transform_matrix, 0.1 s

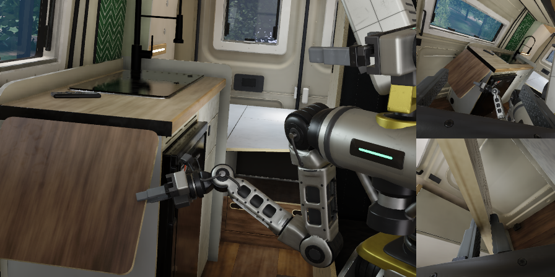R 272 -553 749, 82 -50 -29, -56 -56 -61, 16. L 341 100 1180, 0 -100 -7, -98 -2 19, 110. Camera 962 624 1212, -59 -78 -22, -81 59 7
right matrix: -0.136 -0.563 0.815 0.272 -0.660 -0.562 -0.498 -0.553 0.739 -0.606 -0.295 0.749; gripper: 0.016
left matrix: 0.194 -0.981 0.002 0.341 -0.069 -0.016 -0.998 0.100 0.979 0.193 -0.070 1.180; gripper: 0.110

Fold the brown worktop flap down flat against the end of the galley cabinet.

right matrix: -0.047 -0.625 0.779 0.255 -0.579 -0.619 -0.531 -0.570 0.814 -0.476 -0.333 0.730; gripper: 0.000
left matrix: 0.194 -0.981 0.002 0.341 -0.068 -0.016 -0.998 0.101 0.979 0.193 -0.070 1.180
